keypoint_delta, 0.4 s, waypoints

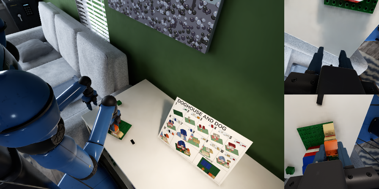R -171 878 577, 0 100 0, -49 0 -87, 30. L -348 905 766, -1 100 0, -51 0 -86, 41. Base. Camera 978, 0 72 70, 100 0 0

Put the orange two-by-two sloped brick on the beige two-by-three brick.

R500505502485499474515499527 L500500500 B500500500
